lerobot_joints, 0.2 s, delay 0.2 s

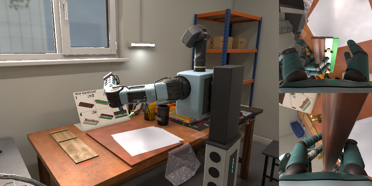R joints 53 31 -65 115 -134 59 32, 486 56 171, 43 61 -67, -54 -42 -73, 11, tips 19 -11 129, 19 16 132, -19 16 131, -19 -11 128. L joints 77 39 -70 81 -67 106 86, 450 142 217, -45 -35 -82, 65 51 -57, 108, tips 18 62 131, 19 -62 131, -19 -62 131, -19 62 131. Torso joints 683. Base. Camera -454 1027 574, 67 -72 -21, -73 -68 0
{"right_j1.pos": 53.1, "right_j2.pos": 30.9, "right_j3.pos": -65.4, "right_j4.pos": 114.6, "right_j5.pos": -133.7, "right_j6.pos": 59.5, "right_j7.pos": 32.1, "right_grip.pos": 9, "right_thumb_x.pos": 18.7, "right_thumb_y.pos": -10.6, "right_thumb_z.pos": 128.6, "right_index_x.pos": 18.6, "right_index_y.pos": 16.2, "right_index_z.pos": 131.6, "right_middle_x.pos": -18.6, "right_middle_y.pos": 16.3, "right_middle_z.pos": 131.2, "right_ring_x.pos": -18.6, "right_ring_y.pos": -10.7, "right_ring_z.pos": 128.4, "left_j1.pos": 77.3, "left_j2.pos": 39.0, "left_j3.pos": -69.7, "left_j4.pos": 81.1, "left_j5.pos": -66.5, "left_j6.pos": 105.7, "left_j7.pos": 85.5, "left_grip.pos": 96, "left_thumb_x.pos": 18.4, "left_thumb_y.pos": 62.1, "left_thumb_z.pos": 131.1, "left_index_x.pos": 18.6, "left_index_y.pos": -61.7, "left_index_z.pos": 131.5, "left_middle_x.pos": -18.6, "left_middle_y.pos": -62.5, "left_middle_z.pos": 131.0, "left_ring_x.pos": -18.6, "left_ring_y.pos": 61.9, "left_ring_z.pos": 131.0, "t1.pos": 683.3, "forward.pos": 0.0, "left.pos": 0.0, "turn_left.pos": 0.0}

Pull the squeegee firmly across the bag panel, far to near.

{"right_j1.pos": 53.1, "right_j2.pos": 31.0, "right_j3.pos": -65.3, "right_j4.pos": 114.7, "right_j5.pos": -133.7, "right_j6.pos": 59.6, "right_j7.pos": 32.1, "right_grip.pos": 0, "right_thumb_x.pos": 18.8, "right_thumb_y.pos": 18.7, "right_thumb_z.pos": 109.8, "right_index_x.pos": 19.6, "right_index_y.pos": -29.8, "right_index_z.pos": 94.6, "right_middle_x.pos": -17.6, "right_middle_y.pos": -26.7, "right_middle_z.pos": 98.2, "right_ring_x.pos": -17.6, "right_ring_y.pos": 28.3, "right_ring_z.pos": 97.4, "left_j1.pos": 77.3, "left_j2.pos": 39.0, "left_j3.pos": -69.7, "left_j4.pos": 81.3, "left_j5.pos": -66.5, "left_j6.pos": 105.6, "left_j7.pos": 85.6, "left_grip.pos": 96, "left_thumb_x.pos": 18.4, "left_thumb_y.pos": 62.5, "left_thumb_z.pos": 131.1, "left_index_x.pos": 18.6, "left_index_y.pos": -61.7, "left_index_z.pos": 131.4, "left_middle_x.pos": -18.6, "left_middle_y.pos": -62.1, "left_middle_z.pos": 131.3, "left_ring_x.pos": -18.6, "left_ring_y.pos": 61.5, "left_ring_z.pos": 131.5, "t1.pos": 683.4, "forward.pos": -0.7, "left.pos": 6.1, "turn_left.pos": -0.6}
